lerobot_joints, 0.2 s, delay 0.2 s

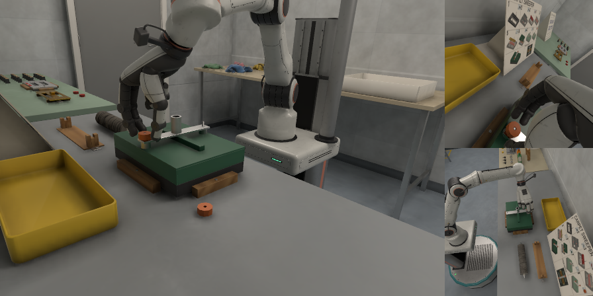R joints -21 32 68 -71 108 70, 690 97 936, -1 0 -100, 16 -99 0, 40, tips 21 36 176, 34 98 178, 9 97 177, -15 59 83, -31 57 76. Torso joints 362. Camera 1016 686 1145, -65 -67 -35, -73 68 4
{"j1.pos": -20.8, "j2.pos": 31.7, "j3.pos": 68.5, "j4.pos": -70.6, "j5.pos": 108.2, "j6.pos": 70.0, "grip.pos": 30, "thumb_x.pos": 21.3, "thumb_y.pos": 35.6, "thumb_z.pos": 176.4, "index_x.pos": 33.6, "index_y.pos": 97.7, "index_z.pos": 177.6, "middle_x.pos": 8.6, "middle_y.pos": 96.6, "middle_z.pos": 177.4, "ring_x.pos": -14.5, "ring_y.pos": 58.9, "ring_z.pos": 83.2, "little_x.pos": -31.3, "little_y.pos": 57.5, "little_z.pos": 75.6, "t1.pos": 361.5}

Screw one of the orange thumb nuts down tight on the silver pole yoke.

{"j1.pos": -17.9, "j2.pos": 16.7, "j3.pos": 89.8, "j4.pos": -56.4, "j5.pos": 69.6, "j6.pos": 56.7, "grip.pos": 31, "thumb_x.pos": 21.4, "thumb_y.pos": 34.5, "thumb_z.pos": 176.4, "index_x.pos": 33.5, "index_y.pos": 98.6, "index_z.pos": 177.5, "middle_x.pos": 8.6, "middle_y.pos": 97.6, "middle_z.pos": 177.5, "ring_x.pos": -14.5, "ring_y.pos": 58.0, "ring_z.pos": 89.4, "little_x.pos": -29.9, "little_y.pos": 55.7, "little_z.pos": 84.1, "t1.pos": 361.5}
